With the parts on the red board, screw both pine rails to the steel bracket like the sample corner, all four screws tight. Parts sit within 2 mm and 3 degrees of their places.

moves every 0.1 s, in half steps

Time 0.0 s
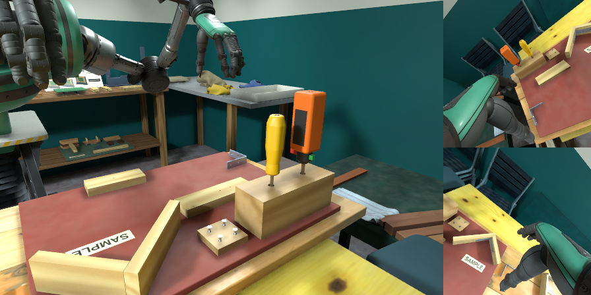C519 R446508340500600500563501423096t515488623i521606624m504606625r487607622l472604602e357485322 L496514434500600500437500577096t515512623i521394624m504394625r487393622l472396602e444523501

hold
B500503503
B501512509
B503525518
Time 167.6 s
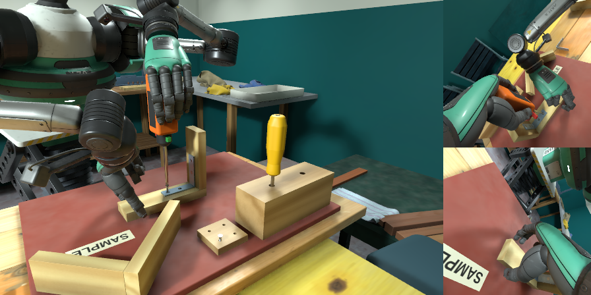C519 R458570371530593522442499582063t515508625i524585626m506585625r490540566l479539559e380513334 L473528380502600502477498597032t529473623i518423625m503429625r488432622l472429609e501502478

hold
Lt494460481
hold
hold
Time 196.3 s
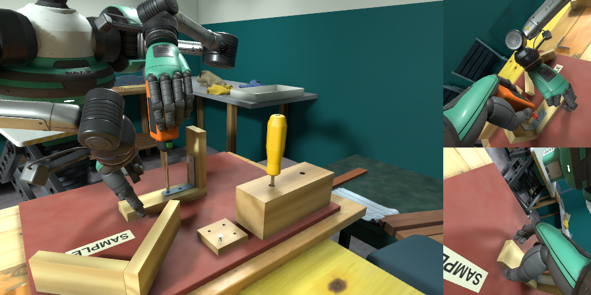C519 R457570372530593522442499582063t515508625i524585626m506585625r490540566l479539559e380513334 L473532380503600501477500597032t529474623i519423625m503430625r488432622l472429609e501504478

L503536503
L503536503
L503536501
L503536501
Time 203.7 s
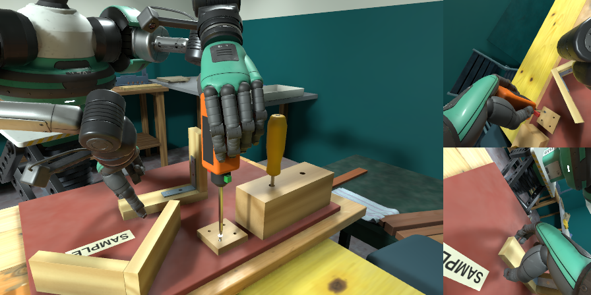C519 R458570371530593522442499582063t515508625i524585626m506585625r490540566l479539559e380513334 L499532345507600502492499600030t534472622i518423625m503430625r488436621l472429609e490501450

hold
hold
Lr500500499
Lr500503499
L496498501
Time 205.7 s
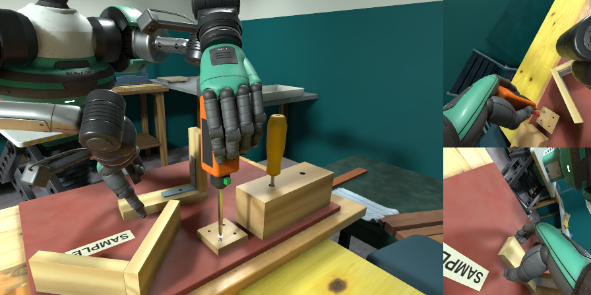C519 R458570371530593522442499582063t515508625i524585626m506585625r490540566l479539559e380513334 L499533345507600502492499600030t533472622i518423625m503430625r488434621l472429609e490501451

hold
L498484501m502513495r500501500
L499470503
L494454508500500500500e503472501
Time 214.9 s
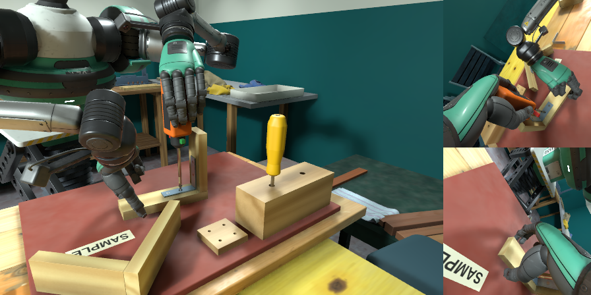C519 R458570371530593522442499582063t515508625i524585626m506585625r490540566l479539559e380513334 L479530382506600502490499599030t533472623i518423625m504430625r487432622l472429609e502504483

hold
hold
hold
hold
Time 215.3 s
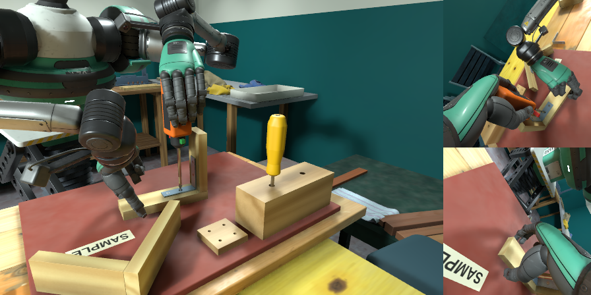C519 R458570371530593522442499582063t515508625i524585626m506585625r490540566l479539559e380513334 L479530382506600502490499599030t533472623i518423625m504430625r487432622l472429609e502504483

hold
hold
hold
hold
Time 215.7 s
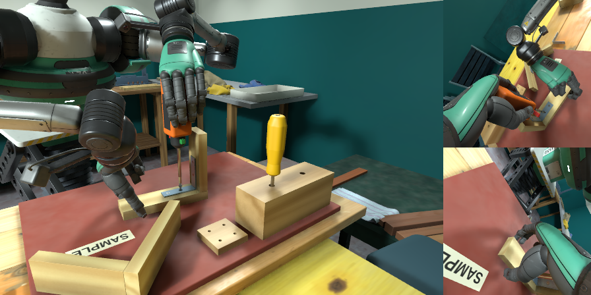C519 R458570371530593522442499582063t515508625i524585626m506585625r490540566l479539559e380513334 L479530382506600502490499599030t533472623i518423625m504430625r487432622l472429609e502504483

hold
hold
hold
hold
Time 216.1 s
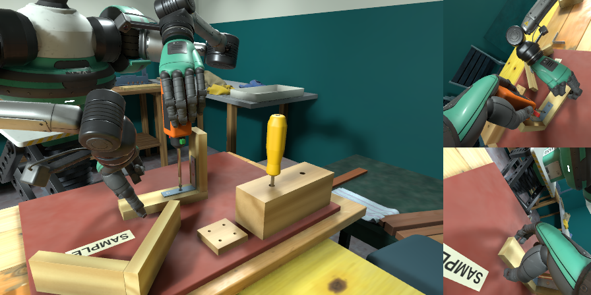C519 R458570371530593522442499582063t515508625i524585626m506585625r490540566l479539559e380513334 L479530382507600502490499599030t533472623i518423625m504430625r487432622l472429609e502504483

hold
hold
L500508500
L500512500
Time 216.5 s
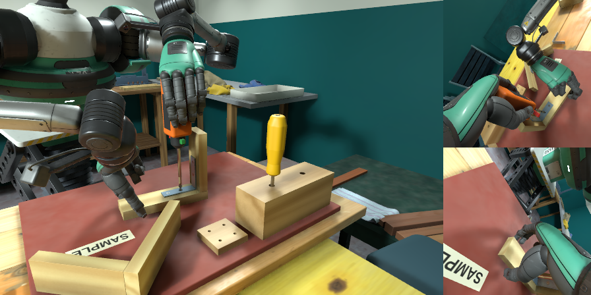C519 R458570371530593522442499582063t515508625i524585626m506585625r490540566l479539559e380513334 L479530382507600502490499599030t533472623i518423625m504430625r487432622l472429609e502504483

L501518502
L501524502
L503528501
L503532501t489462482m501511496
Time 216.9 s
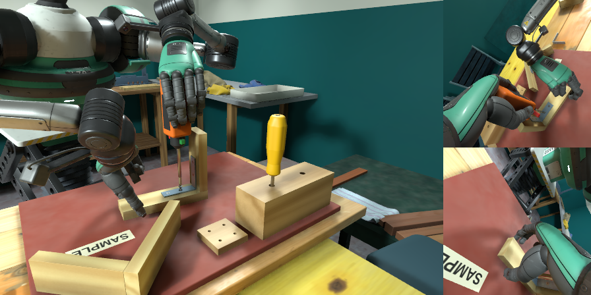C519 R457570372530593522442499582063t515508625i524585626m506585625r490540566l479539559e380513334 L479531382507600501490500599030t534472623i518423625m504431624r487432622l472429609e502505483

L503532501
L503534501
L504534501
L504534501
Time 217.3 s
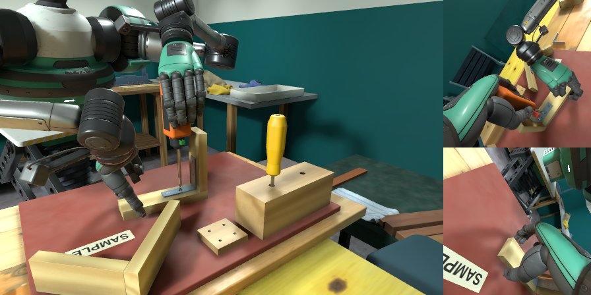C519 R457570372530593522442499582063t515508625i524585626m506585625r490540566l479539559e380513334 L479531382507600501489500599031t533472623i518423625m504430625r487432622l472429609e502505483

L505536502
hold
hold
hold
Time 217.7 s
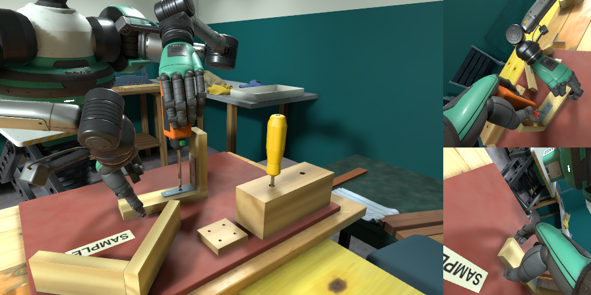C519 R457570372530593522442499582063t515508625i524585626m506585625r490540566l479539559e380513334 L479531382506600501489500599030t533472623i518423625m504430625r487432622l472429609e502505483

L503536501
hold
hold
L505536502
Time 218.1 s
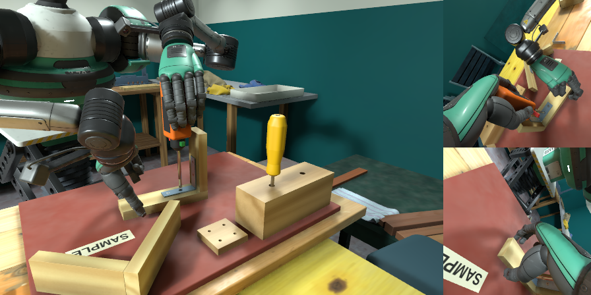C519 R457570372530593522442499582063t515508625i524585626m506585625r490540566l479539559e380513334 L479532382506600501489500599030t533472623i518423625m504430624r487432622l472429609e502506483

hold
hold
hold
L504536501
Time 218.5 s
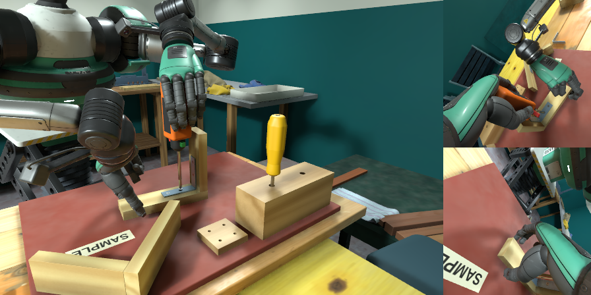C519 R457570372530593522442499582063t515508625i524585626m506585625r490540566l479539559e380513334 L479532382506600501489500599030t533472623i518423625m504430624r487432622l472429609e502506484

hold
hold
L503536503
hold
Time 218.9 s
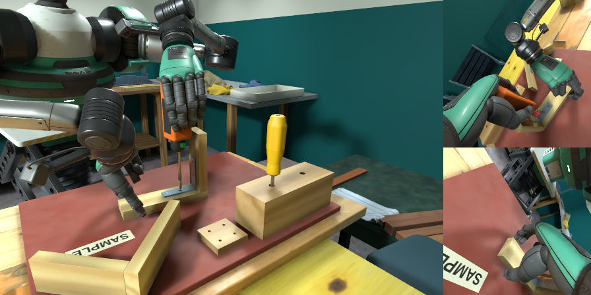C519 R457569372530593522442499582063t515508625i524585626m506585625r490540566l479539559e380513334 L479533382506600501489500599030t534472622i517423625m504431624r487432622l472429609e502506484

hold
L503536501
hold
L503536501
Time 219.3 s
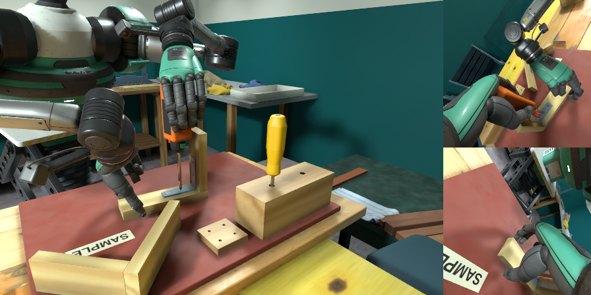C519 R457569372530593522442499582063t515508625i524585626m506585625r490540566l479539559e380513334 L479533382506600501489500599030t534471622i517423625m504431624r487432622l472429609e502506484

hold
L505536502
Ri500497500
hold
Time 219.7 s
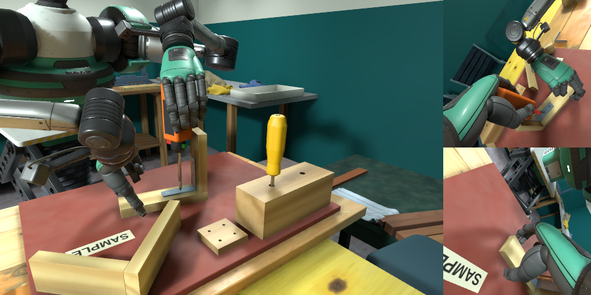C519 R457569372530593522442499582064t515508625i524588625m506585625r490540566l479539559e380513334 L480533382507600500487500599027t537469621i518422625m503432624r487432622l472429609e502506484

Ri500496499 L501536502
Ri500496499
Ri500495500
L501530502
Ri500494500 L501516502503504501500
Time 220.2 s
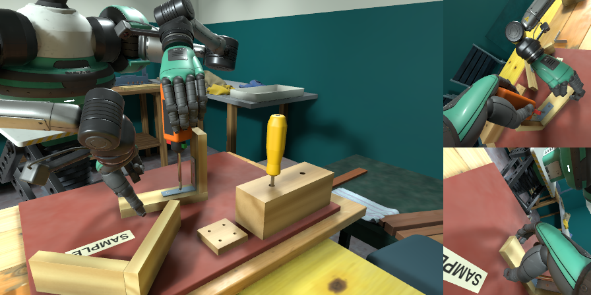C519 R457570372530593522442499582064t515508625i524587625m506585625r490540566l479539559e380513334 L480533382507600501487500599027t537469621i518422625m503432624r487432622l472429609e502506484

Ri500494500 L501502502501502502500
L500490500500502500500
Ri500493500 L500484500500500500500
Ri500497500
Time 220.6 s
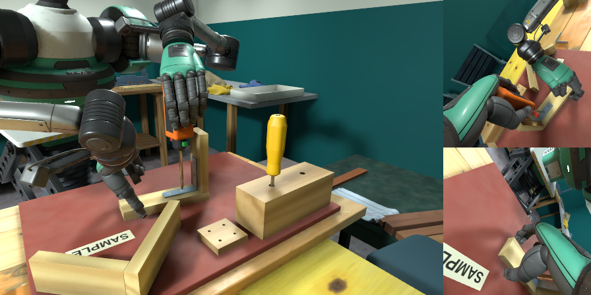C519 R458570371530593522442499582061t515508625i524582625m506585625r490540566l479539559e380513334 L480531382506600500486500599031t531471623i520421625m503429625r487432622l472429609e502506484

Ri500502500 Lt492463482m501514495
Ri500503500 L498496501500502500500
Ri500503500 Lt495463482
L500498500
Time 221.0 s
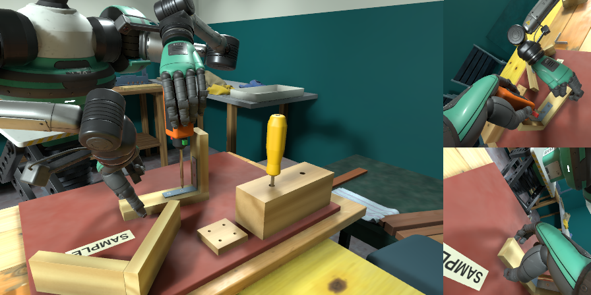C519 R458570371530593522442499582062t515508625i524584625m506585625r490540566l479539559e380513334 L480531382506600500487500599031t531471623i519421625m502429625r487432622l472429609e502505484

R498492501t500496499i500506500m500505500 L497488499
R498470501 L494464494
R495448498 L494436494t496463482
R486436490t500498500 L496416499499498498500
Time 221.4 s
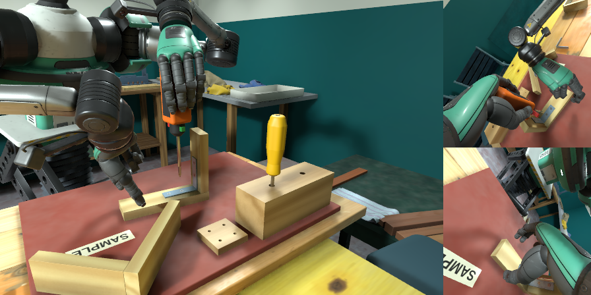C519 R457562371530593522442499582071t515504624i524590625m506590625r490540566l479539559e379511333 L479522382506600500487500599031t532471623i519421625m502429625r487432622l472429609e502503481

R472432482 L501408508e500452489
R463428475 L506400517
R460430470 L514396522500498500500t496463482m502513496
R460434470 L523398524
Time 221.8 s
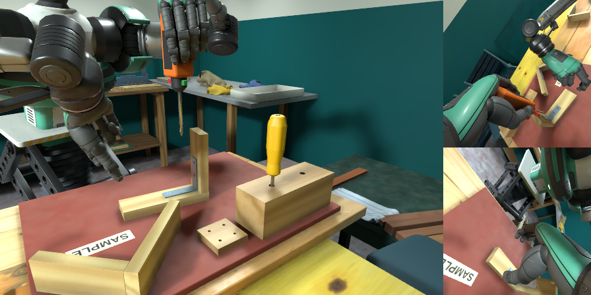C519 R450547365530593522442500582072t515503624i524590625m506590625r490540566l479539559e372505331 L481501385507600500486501599030t534470622i519421625m503430625r487432622l472429609e502493480

R463442473 L540406517502496499500
R471454478 L563422511502496499500
R482470485 L582444503501496502500
L596472495500496500500
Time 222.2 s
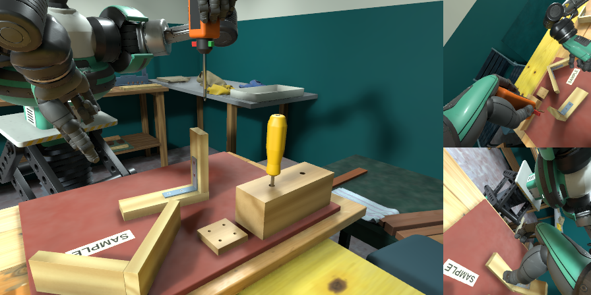C519 R444538361530593522442499582072t515503624i524590625m506590625r490540566l479539559e366502330 L495486387506600501483500599029t535470622i519421625m503430625r487432622l472429609e501486479

R499498498 L602498489500496500500e499496498
L600520481500496500500t495464483i500526494e499504498
L594536477
L589550475499498498500
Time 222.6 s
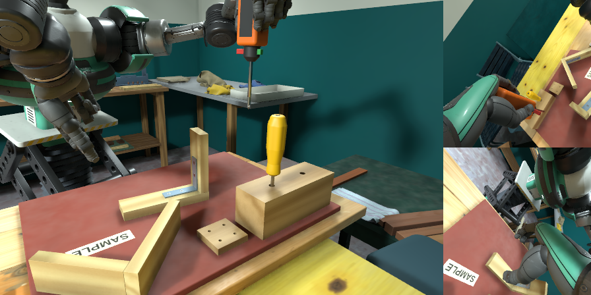C519 R444538361530593522442499582072t515503624i524590625m506590625r490540566l479539559e366502330 L516492383505600502481499598028t536469622i518421625m503431625r487432622l472429609e501486478

L587558475499496498500
L582560475
L576564475499498498500
L567568478
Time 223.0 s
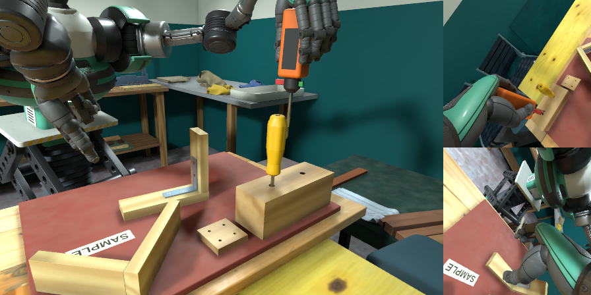C519 R444539361530593522442499582072t515503624i524590625m506590625r490540566l479539559e366502330 L533505378505600502479499598028t537469622i518421625m503431625r487432622l472429609e500491473

L549568483
L524560491
L505542496
L498518501
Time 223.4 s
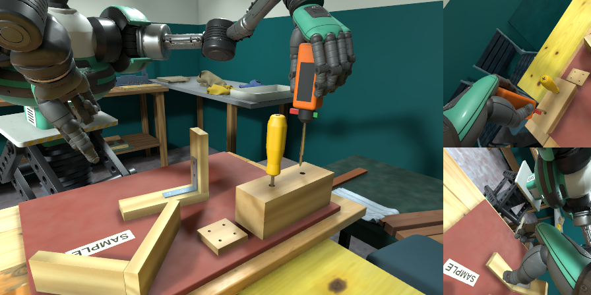C519 R444539361530593522442499582072t515503624i524590625m506590625r490540566l479539559e366502330 L539516376506600502479500598028t537469622i518421625m503431625r487432622l472429609e500496471

hold
hold
hold
L500502500e500494500
